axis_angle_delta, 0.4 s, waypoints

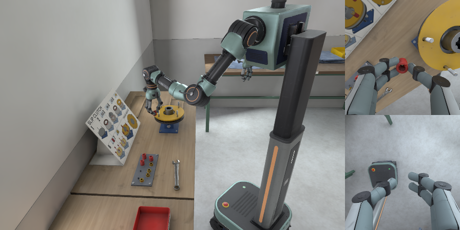R 363 -321 1040, 0 0 -100, 0 -100 0, 22, tips 0 -20 145, 12 19 146, -12 19 147. L 476 434 1033, -1 0 -100, -4 -100 0, 14, tips 0 17 146, 12 -14 147, -12 -13 146. Base. Camera -502 1142 1699, 66 -56 -50, -67 -74 -4

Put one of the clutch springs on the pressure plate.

right position: 0.0 -0.1 0.0; gripper: 2.1; thumb: 0.0 0.0 0.0; index: 0.0 -0.1 -0.1; middle: 0.0 0.0 0.0
left position: 4.5 -6.3 0.2; rotation: -0.24 0.01 -0.97 0.1; gripper: 0.1; thumb: 0.0 -0.9 -0.3; index: 0.0 0.9 -0.3; middle: 0.0 0.6 -0.2
base: 0.0 0.0 0.0
